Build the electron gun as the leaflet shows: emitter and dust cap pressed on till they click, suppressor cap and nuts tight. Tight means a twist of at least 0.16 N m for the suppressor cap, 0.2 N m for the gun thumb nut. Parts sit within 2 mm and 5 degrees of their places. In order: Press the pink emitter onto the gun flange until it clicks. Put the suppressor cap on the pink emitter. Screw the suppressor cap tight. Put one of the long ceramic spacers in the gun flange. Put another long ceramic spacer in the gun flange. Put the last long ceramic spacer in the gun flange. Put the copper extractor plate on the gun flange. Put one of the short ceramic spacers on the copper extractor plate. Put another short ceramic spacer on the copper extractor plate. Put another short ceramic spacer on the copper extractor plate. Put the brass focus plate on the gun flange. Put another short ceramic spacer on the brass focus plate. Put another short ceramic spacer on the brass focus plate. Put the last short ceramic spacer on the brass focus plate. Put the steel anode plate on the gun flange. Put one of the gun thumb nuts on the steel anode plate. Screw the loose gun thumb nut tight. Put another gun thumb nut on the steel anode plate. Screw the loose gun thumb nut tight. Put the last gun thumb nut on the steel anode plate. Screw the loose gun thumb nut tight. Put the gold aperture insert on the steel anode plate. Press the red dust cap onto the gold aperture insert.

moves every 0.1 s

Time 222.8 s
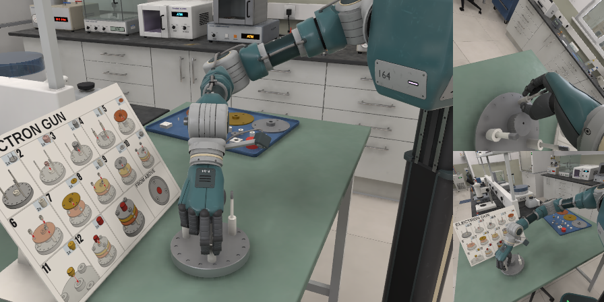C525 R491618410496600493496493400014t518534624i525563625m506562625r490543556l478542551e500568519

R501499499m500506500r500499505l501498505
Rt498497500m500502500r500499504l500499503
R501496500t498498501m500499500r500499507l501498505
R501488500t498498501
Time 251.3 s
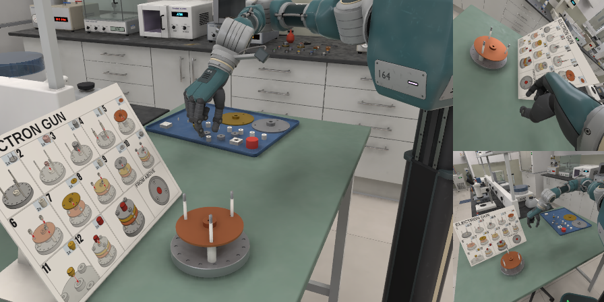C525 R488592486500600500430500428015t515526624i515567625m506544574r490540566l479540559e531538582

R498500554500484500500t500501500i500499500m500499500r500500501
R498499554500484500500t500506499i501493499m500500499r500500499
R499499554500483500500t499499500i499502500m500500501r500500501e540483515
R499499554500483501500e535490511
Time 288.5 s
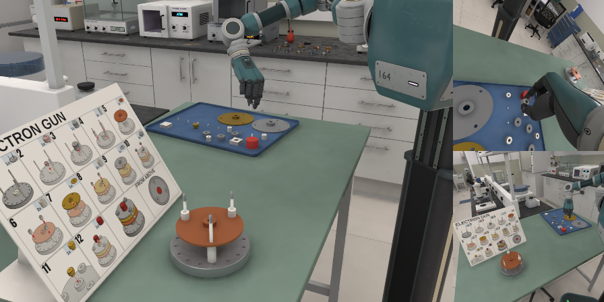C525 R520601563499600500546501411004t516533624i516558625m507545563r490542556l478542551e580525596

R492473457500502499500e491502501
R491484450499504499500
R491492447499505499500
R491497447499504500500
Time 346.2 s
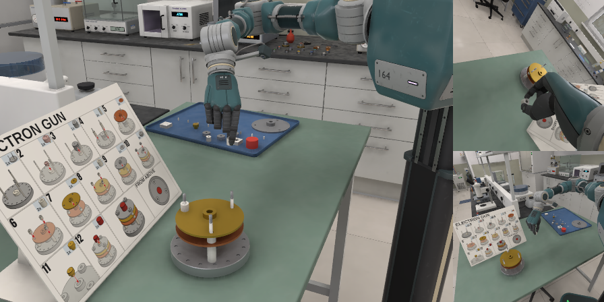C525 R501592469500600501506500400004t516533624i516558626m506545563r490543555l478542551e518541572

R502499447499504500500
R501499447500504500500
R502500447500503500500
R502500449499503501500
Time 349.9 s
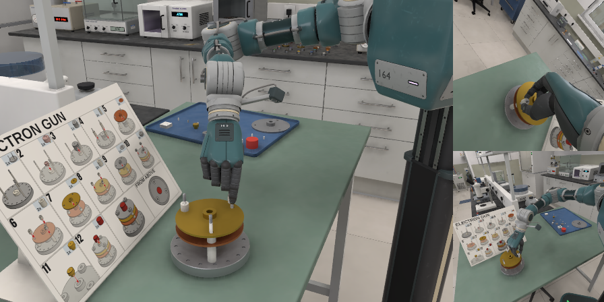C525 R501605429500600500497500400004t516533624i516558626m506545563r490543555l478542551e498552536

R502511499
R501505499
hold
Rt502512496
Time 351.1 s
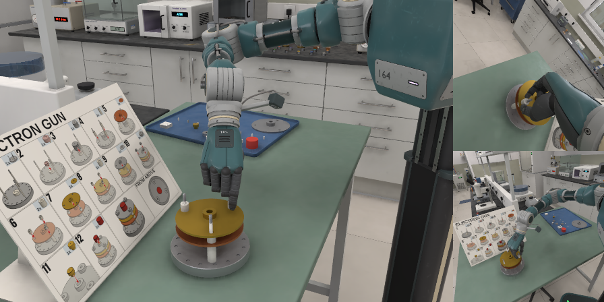C525 R501607429500600500497500400008t516530624i516561626m506545563r490543555l478542551e499553535

Rt499496500i499505500r500499502
Rt499498500i499504500m500499507r500498506l501498505
R502497500i499501500m500499504r500499504l501499503
R502485500t500501500m500499507r500498507l501498506
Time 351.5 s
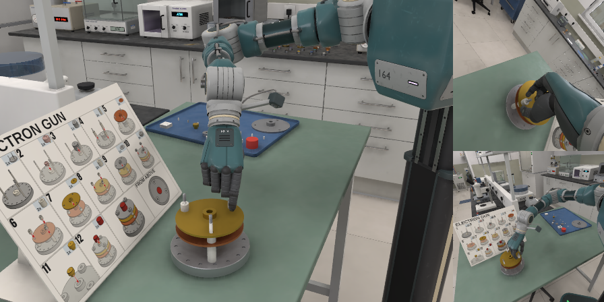C525 R501606429500600500497500400013t515527624i515566626m506544568r490541560l478540555e499553535

R501473501m500500505r500499505
R500467510500498500500m500500505r500499505l500499504
R499468522500496500500r500500502
R497479538500493500500m500500502r500500501e511485534
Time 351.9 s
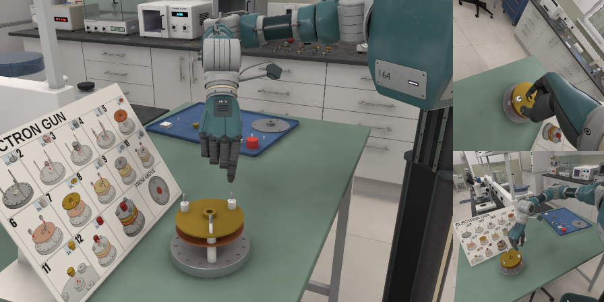C525 R500593436500600499501499400012t515528624i515566626m506543573r490540566l478539559e499547541

R496493548500490500500e518491544
R495500552501490500500e522494544
R495500553501490500500
R495500552501489500500
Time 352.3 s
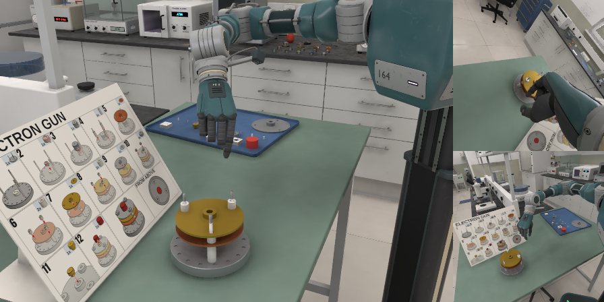C525 R498592459500600500517500401012t515528624i515566626m506543574r490540566l478539559e509544560

R495500552500489500500
R495501553500490500500
R494501553501490500500
R494501553501489500500
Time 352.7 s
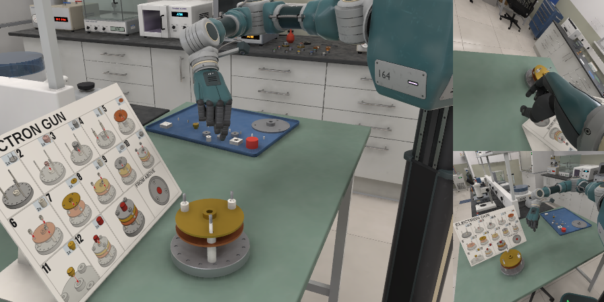C525 R495592483500600499532499405012t515528624i515566626m506543574r490540566l478539559e522541575

R495500553501489500500
R495500553501490500500
R495500552501490500500
R495500552501489500500
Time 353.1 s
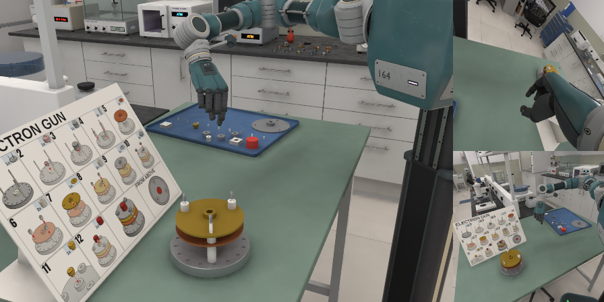C525 R493592506500600499547499412012t515528624i515566626m506543574r490540566l478539559e533537584

R495500552501489500500
R494500553501490500500
R494500553502489500500
R495502553502488500500
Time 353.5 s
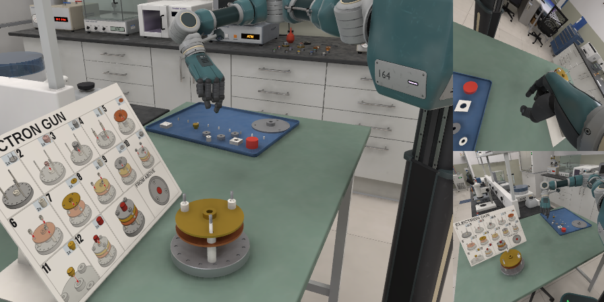C525 R490592529500600499561500421012t515528624i515566626m506543574r490540566l478539559e540534588

R495505552501486500500
R496510549501486500500
R496516545501489500500
R496527540502493500500
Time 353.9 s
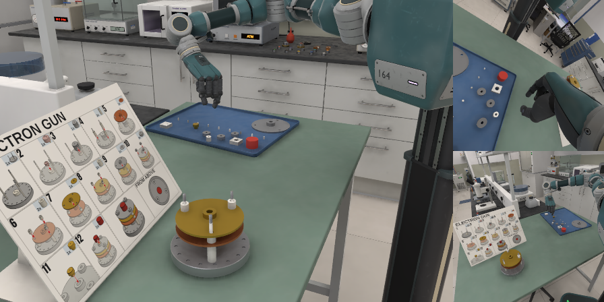C525 R488598551500600499574499432012t515528624i515566626m506543574r490540566l478539559e542533589

R497536533
R499543520
R501544508
R501536502
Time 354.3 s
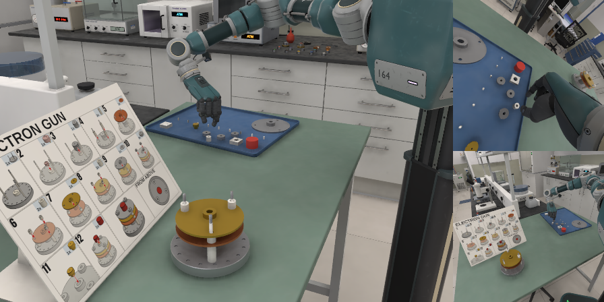C525 R487616558500600500575500433012t515528624i515566626m506543574r490540566l478539559e539535587

R501524500
R502512500
R502503499
hold
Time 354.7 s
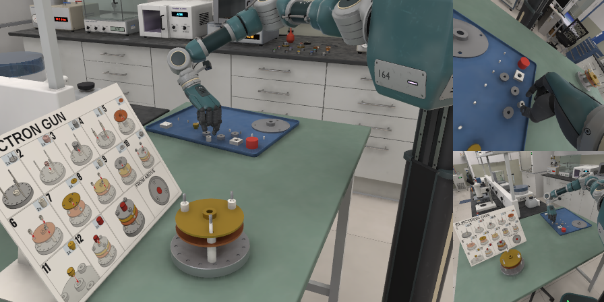C525 R487621558500600500575500433012t515528624i515566626m506543574r490540566l478539559e537537586

hold
hold
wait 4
R501505500
R500511501
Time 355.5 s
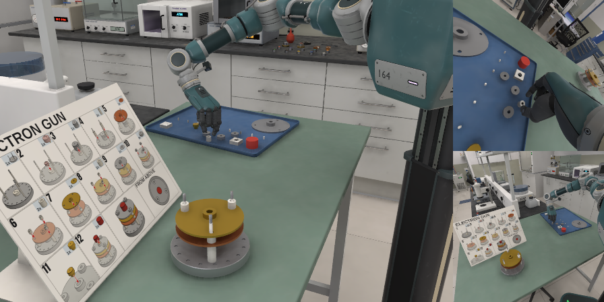C525 R487623558500600500575500433012t515528624i515566626m506543574r490540566l478539559e536538586

R500512501
R500510501
R501506500
hold
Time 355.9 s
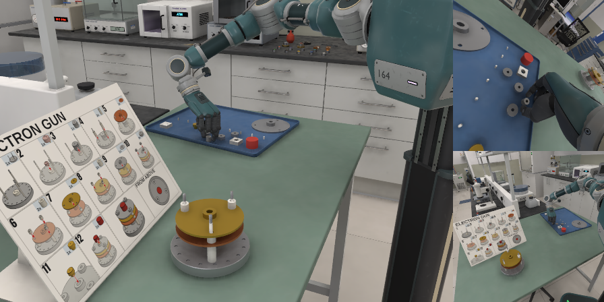C525 R486627559500600500575500434012t515528624i515566626m506543574r490540566l478539559e535539585

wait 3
Rt500502500i500496500
Rt500504500i500494500
Ri500494500
Rt500504500i501494500
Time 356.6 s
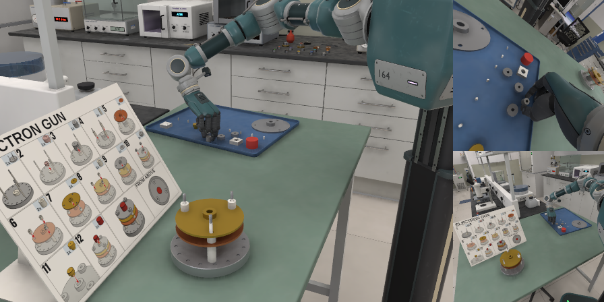C525 R486627559500600500575500433007t515531624i515561626m506543574r490540566l478539559e535539585

Rt500503500i501494500
Rt500504500
Rt500503499i500495498
Rt501507498i501492497m500500497r500500498l501501498
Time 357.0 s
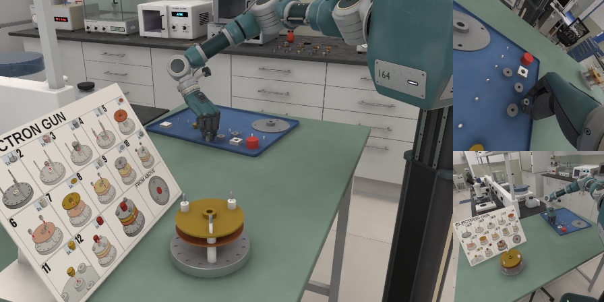C525 R486626559500600500575500433004t515532625i516558626m506543574r490540566l478539559e535539585

Rt501511496i502488495r500500497
Ri502489496m500500497l501501497
Rt501512496i502488496m500500497r500500497
Rm500500497r500500497l500500498
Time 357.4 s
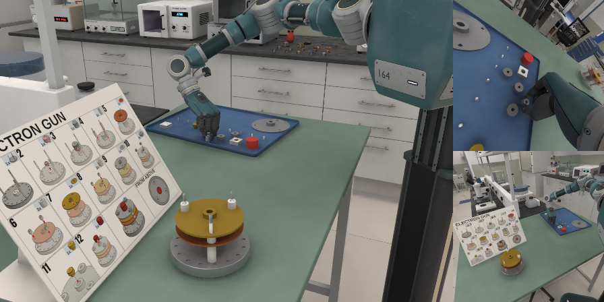C525 R486627559500600500575500433003t515532624i516557625m506544571r490540563l479540556e535539585

Rt501512497m500500497l500500498
R501498499m500500497r500500497l500500498
R501490499
R502480499m500500497r500501497l500501498
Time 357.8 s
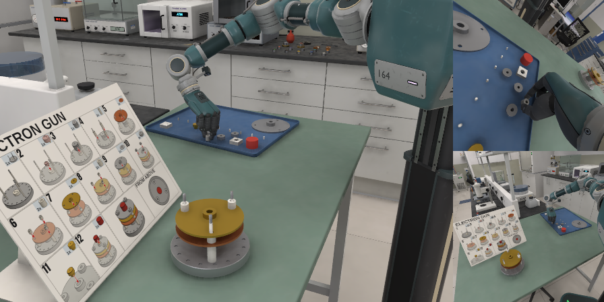C525 R486625559500600500575500433003t515532624i516557626m507544567r490540559l479540554e535539585

R502467499
R502457498m500500497r500501498l500501498
R502451493
R502451486
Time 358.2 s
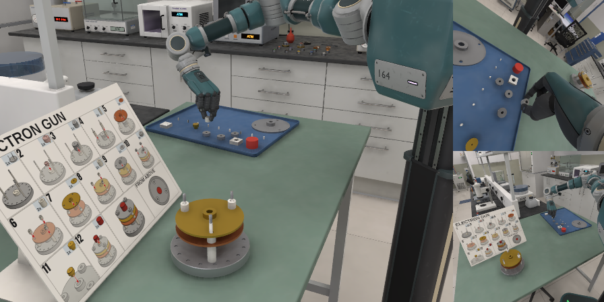C525 R486608558499600500575501434003t515533624i516557626m507544564r490541557l478541552e540534588

R502459473500502499500m500501498r500501499l500501499
R502469462499504499500
R503481455499509499500
R503489452500514500500r499501499
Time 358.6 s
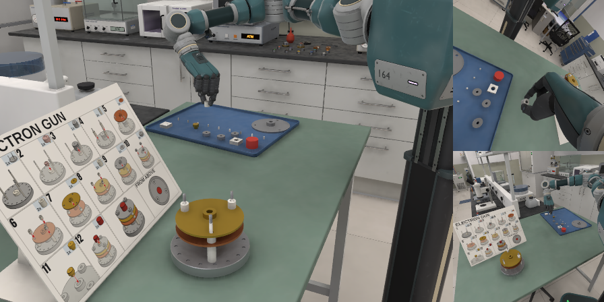C525 R487594543500600500570500428004t515533624i516557626m507545563r490542556l478542551e540533588

R503495449500515500500
R504498446499513500500
R504500445499511500500
R504500445499511500500
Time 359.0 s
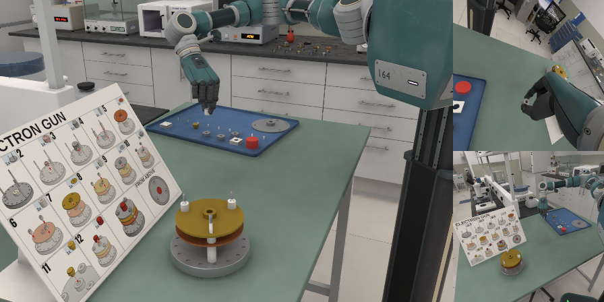C525 R488592520500600501554500416004t515533624i516557626m507545563r490542556l478542551e536536585

R503500445499511500500
R503500445499511500500
R504500445499511501500e479507485
R504499446500511501500e478508482
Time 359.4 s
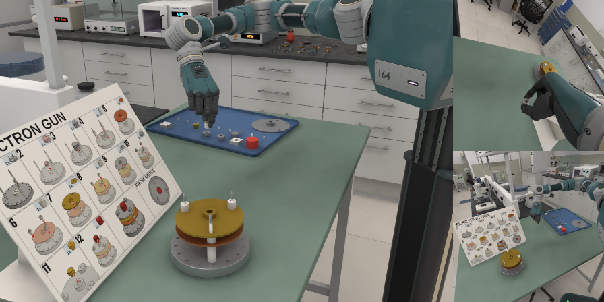C525 R488593496501600500540500408004t515533624i516557626m507545563r490542556l478542551e527540579

R504499446500511500500e477510480
R504500445499511500500
R503499445499511501500
R504500446499511501500
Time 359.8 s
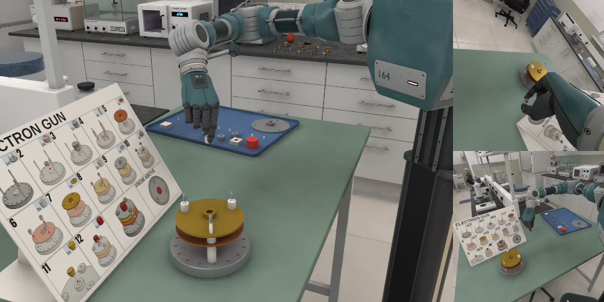C525 R489592472501600501524500403004t515533624i516557626m507545563r490542556l478542551e515545568

R504500446499511500500
R504499446500511500500
R504500445500511501500
R504500445499511501500e479503459
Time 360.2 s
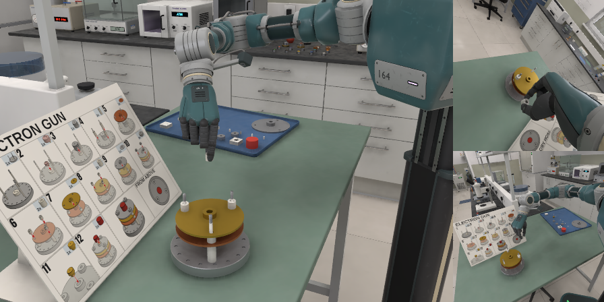C525 R490592449501600501508500400004t515533624i516557626m507545563r490542556l478542551e504549552

R504499446499511500500
R503499446500511500500
R504500446500511501500
R504500448500511501500
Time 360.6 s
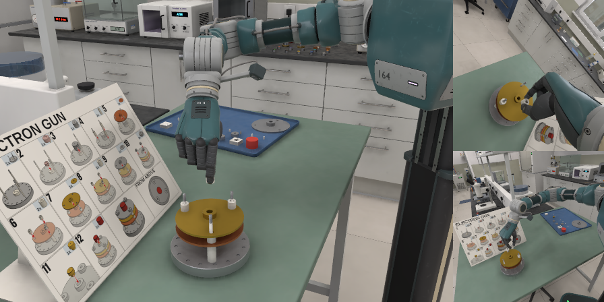C525 R491592425501600500491500400004t515533624i516557626m507545563r490542556l478542551e497550531

R503502456500510501500
R502505466500508501500
R502509480
R502511491
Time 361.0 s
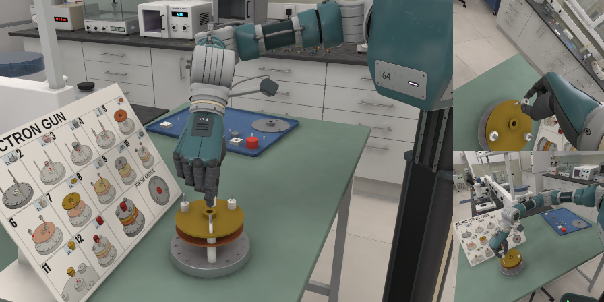C525 R492594410500600500480501402004t515533624i516557626m507545563r490542556l478542551e495552516

R501507497
hold
hold
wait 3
R501501499t502512496i502489496r500501500
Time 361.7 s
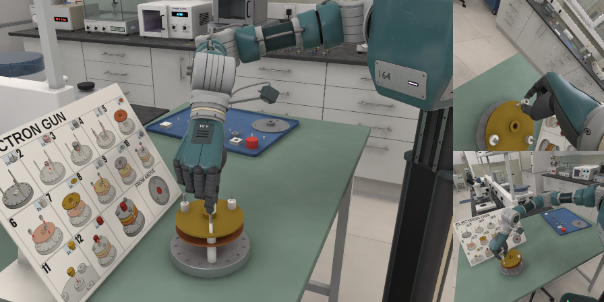C525 R491596409500600500480500402004t515533624i516557626m507545563r490542556l478542551e495553515

R501502498
R501504498
R501505499
R501505500
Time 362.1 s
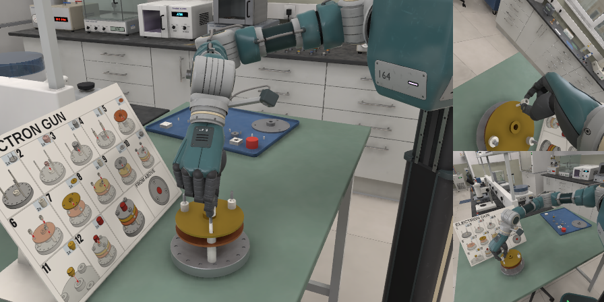C525 R491598408500600500480500402003t516533624i516558626m507545563r490543556l478542551e495554515

R501504500
R501505500e500499501
R502505499
R501503499
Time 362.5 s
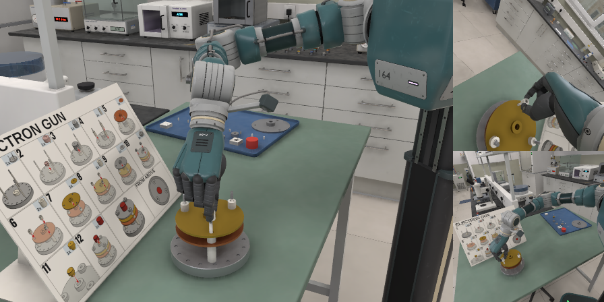C525 R491600408500600500480500402003t516533624i516558626m507545563r490543556l478542551e495554515

hold
R502500500
hold
hold
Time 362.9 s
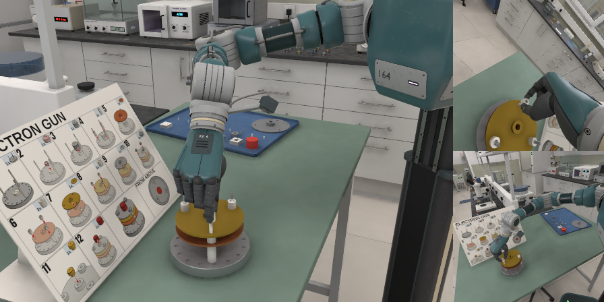C525 R491601408500600500480500402004t516533624i516558626m507545563r490543556l478542551e496554515

R501509499
R501517499
R502516500
R502510500
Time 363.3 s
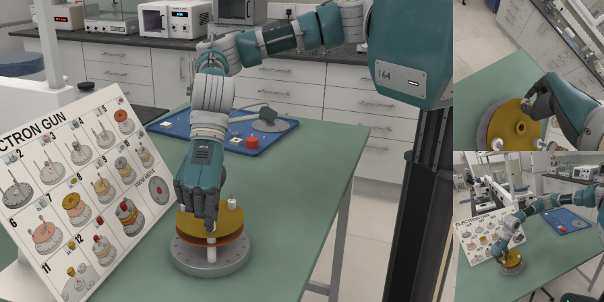C525 R491606408500600500480500402004t516533624i516557626m507545563r490543556l478542551e496557515

hold
R502501499
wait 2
R501500499t501509498i501491497
Rt500503499i500497499
Rt500499500i500501500
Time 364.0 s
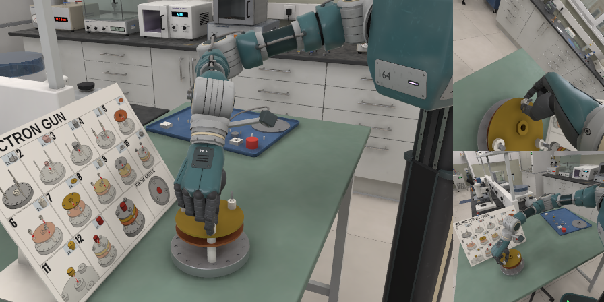C525 R491607408500600500480500402005t516531624i516558626m507545563r490543556l478542551e496558515

Rt500499500i500502500
Rt500499500i500502500
Rt500498500i500503500
R502499500t500495500i499506500m500500502r500499501l500499501
Rt500495500i499507500r500500503l500500503
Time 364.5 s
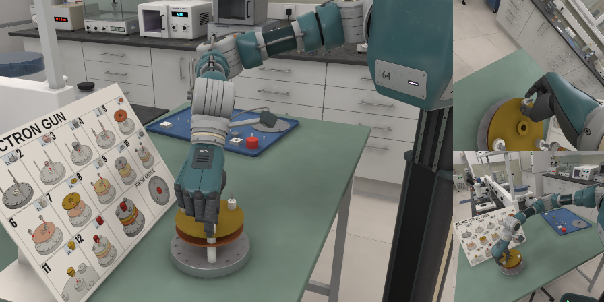C525 R491607408500600500480500402011t515528624i516563626m507545563r490543556l478542551e496558515

R501499500t500497500i499505500m500499507r500499504l500499504
Rt500501500m500499504r500497505l501498506
R501495499m499499507r500498506l501498503
R502486499t500501500m499500505r500500504
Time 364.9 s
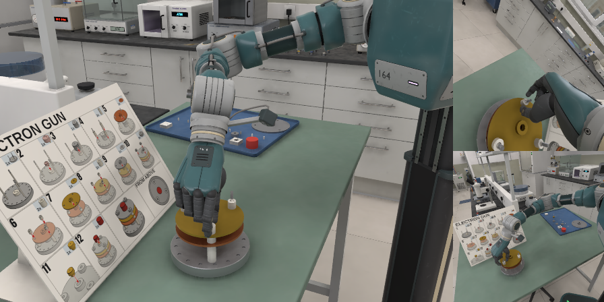C525 R491606408500600500480500402013t515527624i515567626m506543570r490540563l478540557e496558515

R502478500m500500505r500501503l500500502
R502472500r500500502
R501472499m500500502
R501478499
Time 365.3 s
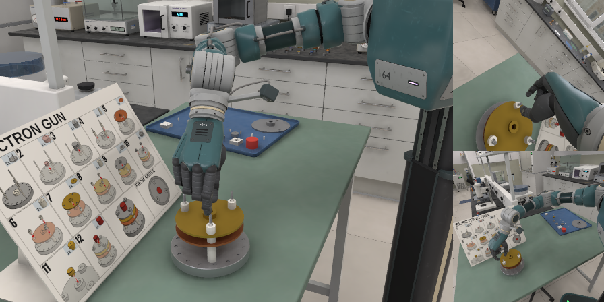C525 R491594408500600500480500402013t515527624i515567626m506543574r490540565l478540559e495553515

R501487500r500500501
R502494500l501499501
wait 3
Ri500501500
Rt499492502i499510502
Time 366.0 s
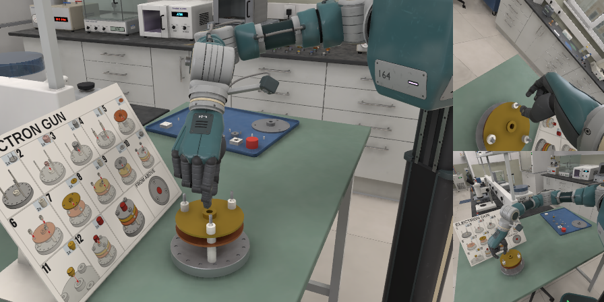C525 R491592409500600500480500402013t515527624i515567626m506543574r490540566l479539560e495551515

Rt499478502i499524501
Rt500467500i500533499
Rt501468497i501529496
hold
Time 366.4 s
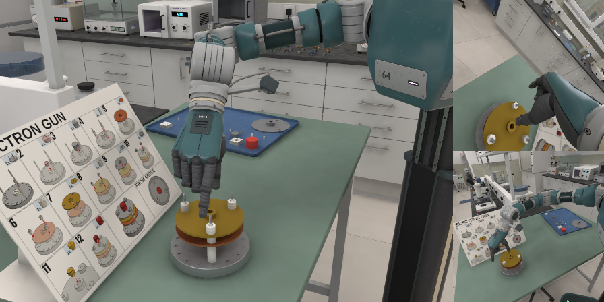C525 R491592409500600500480500402060t515497625i515600626m506543574r490540566l479539560e495551515

hold
Rt500497499
hold
Rt500502501i500499500
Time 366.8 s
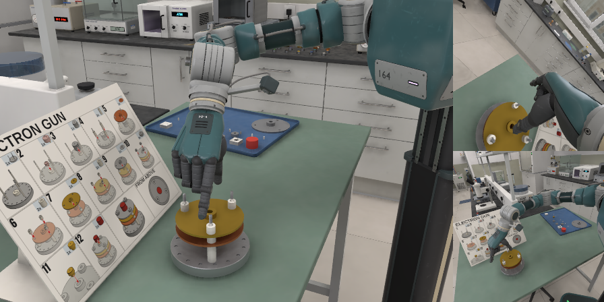C525 R491592409500600500480500402071t515488623i515603625m506543574r490540566l479539560e495551515

R502500503t500511502i500494501
R504500508500499500500t500515501i500489501
R506499517500496500500t500512501i500492500e500496518
R508499528500494500500t500508500
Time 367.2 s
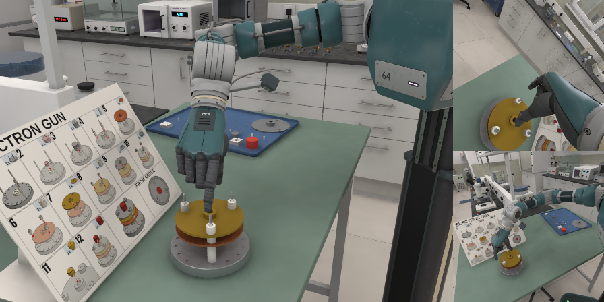C525 R493592414500600500484500401050t515502627i515591626m506543574r490540566l479539560e495551519

R510499538500493500500i500494491
R513500547500491500500t500500497i500491486
R514500551500489500500t500504494i501490483
R515500552500489500500t500509487i501491488
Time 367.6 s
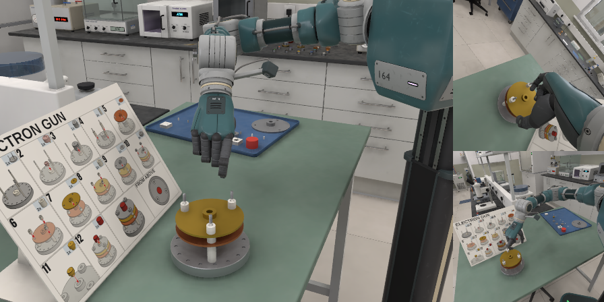C525 R498592435499600499498499400040t516506622i516579611m506543574r490540566l479539560e499550538

R515500552501489499500t500511483i500497494
R515500552501489499500t500510487i500496499
R514500552501489500500t499501499i500498499
R514500553501489500500t500502502i501494499m500500498r500500498l500500498
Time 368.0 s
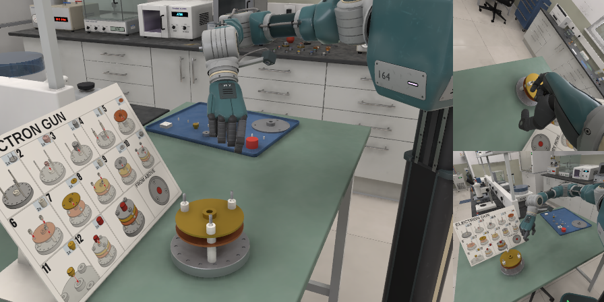C525 R504592458499600500514500401028t516516610i516575607m506543574r490540566l479539560e509548560

R514500553500489500500t500503498i500499500m500501500r500499500l501500500
R515500552500489499500t500502497i500499500m500501500r500500499l500501500
R515499552501489499500t500503497i500498500m500500499r500500498l500500499
R514500552501489500500t501499499i500501501m500499501r500500501l500500501
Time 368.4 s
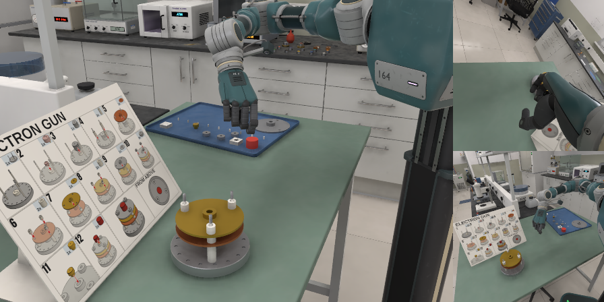C525 R510592481500600499530499405024t516519607i517572607m506544573r490540565l479539558e525541578

R513500553501489500500t501501499i500502501r500500501
R514500553501489500500m500500501
R514500553501489500500i500501500
R514500553501489499500
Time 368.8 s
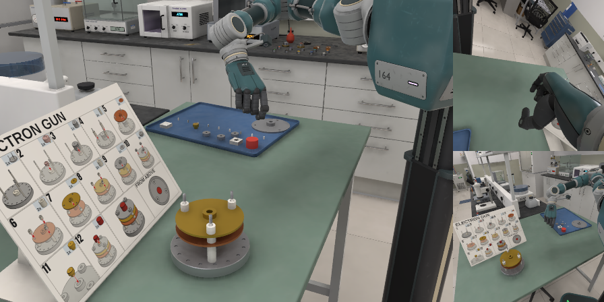C525 R516592505499600499546500411025t517519607i517574608m506544574r490540566l479539560e545531590

R514500553501489499500e543482515
R514500553501489500500e540485510
R514500553501489500500e539486508
R514500553501489499500
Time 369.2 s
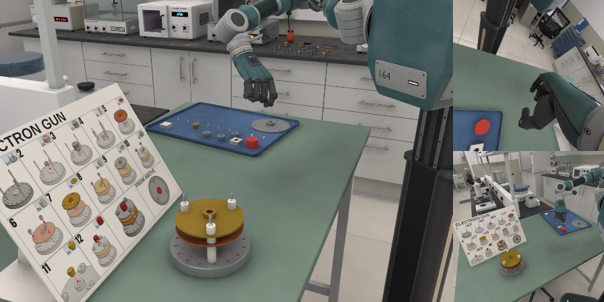C525 R522592528500600499559500420025t517520607i517574608m506544574r490540566l479539560e563524595

R513500553501489499500
R513500553501489500500
R513500553501489500500
R514500554501489499500
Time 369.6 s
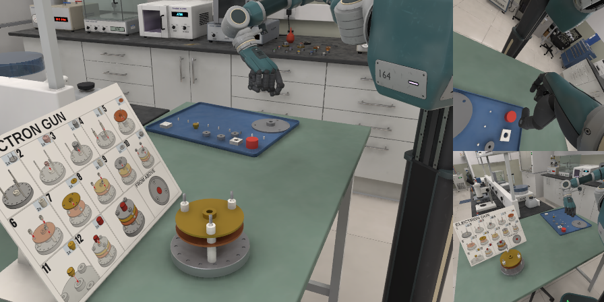C525 R528592551500600499572500430025t517520607i517574608m506544574r490540566l479539560e577518595

R514501553501488499500
R513503552501485500500
R512507550502485500500
R511511546502487499500
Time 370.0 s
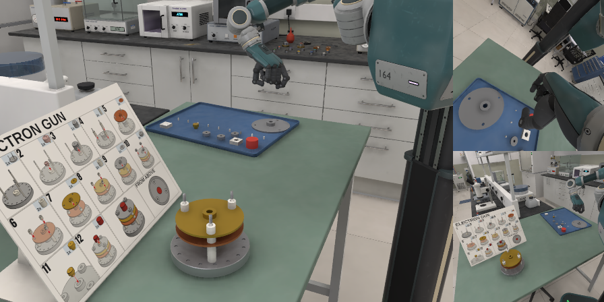C525 R534594573500600499584500446025t517520607i517574608m506544574r490540566l479539560e584515594

R510520542501491499500
R509530539501496500500
R507539529e491511503
R504545515e485516504
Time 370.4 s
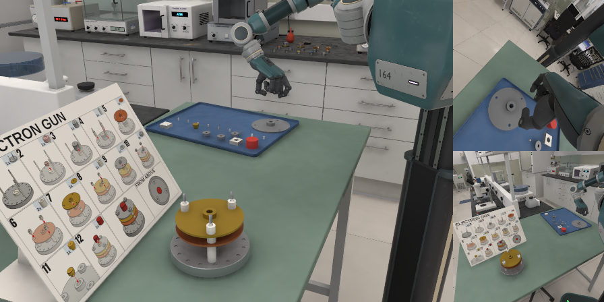C525 R537609588500600499587500451025t517520607i517574608m506544574r490540566l479539560e583517595

R501541504
R500530500
R500517499
R501506499
